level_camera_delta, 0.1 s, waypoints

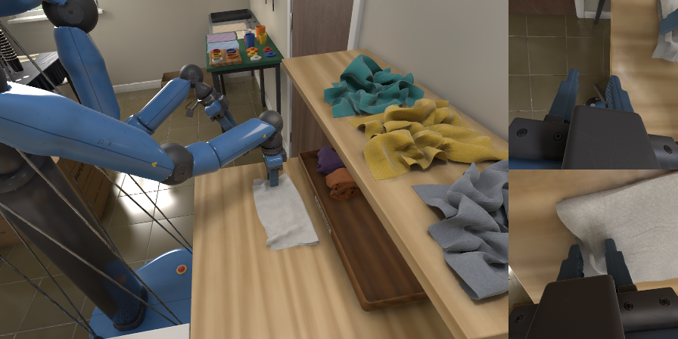R 13 646 705, 0 100 0, 20 0 -98, 30. L -123 528 868, 47 88 -1, -2 0 -100, 37. Base. Camera 668, -5 65 76, 100 8 0

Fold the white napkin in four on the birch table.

R499499507500500500517 L500501500501501500500 B500500500
